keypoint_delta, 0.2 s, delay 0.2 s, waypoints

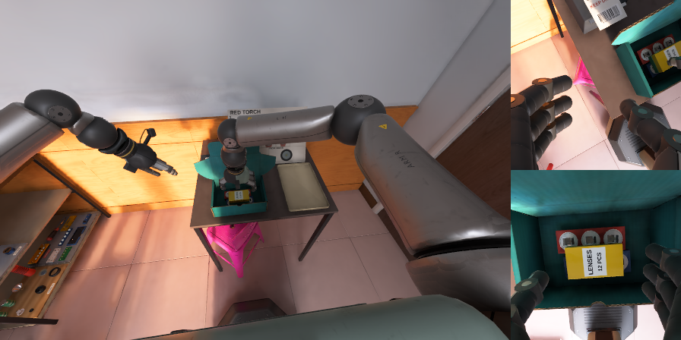R -70 559 437, -3 97 25, 99 0 14, 101, tips 0 -61 145, 23 59 147, 0 58 147, -23 59 147. L -325 452 424, 25 91 32, 91 -10 -41, 50, tips 0 35 145, 23 -33 147, 0 -33 147, -23 -33 147. Base. Camera 1488, 0 73 69, 100 0 0

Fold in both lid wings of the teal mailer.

R500500502495501499504501499t500499500i500500500m500500500r500500500 L500500501496501501504500497t500499499i500500500m500500500r500500500 B500499500
